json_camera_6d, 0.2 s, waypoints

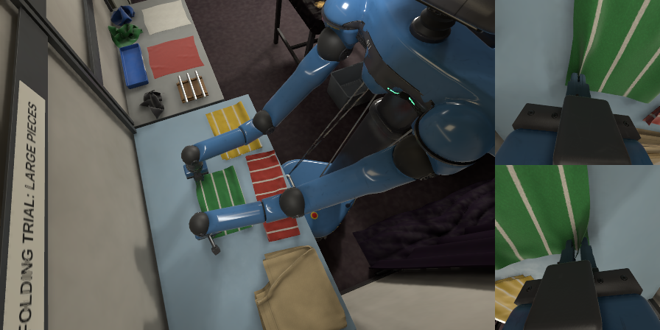R -224 61 1085, -5 43 90, -95 26 -18, 16. L -149 287 984, 4 40 92, 95 -30 9, 2. Base. Camera 1826, -4 -41 -91
{"right": {"position": [-0.224, 0.061, 1.085], "rotation": [0.316, 0.861, -0.398, -0.947, 0.263, -0.183], "gripper": 0.016}, "left": {"position": [-0.149, 0.287, 0.984], "rotation": [-0.311, -0.866, 0.392, 0.950, -0.299, 0.093], "gripper": 0.002}, "base": [0.000, 0.000, 0.000]}

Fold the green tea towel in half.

{"right": {"position": [-0.228, 0.061, 1.085], "rotation": [0.316, 0.861, -0.399, -0.943, 0.241, -0.228], "gripper": 0.026}, "left": {"position": [-0.149, 0.288, 0.987], "rotation": [-0.311, -0.863, 0.399, 0.950, -0.297, 0.099], "gripper": 0.017}, "base": [0.000, 0.000, 0.001]}
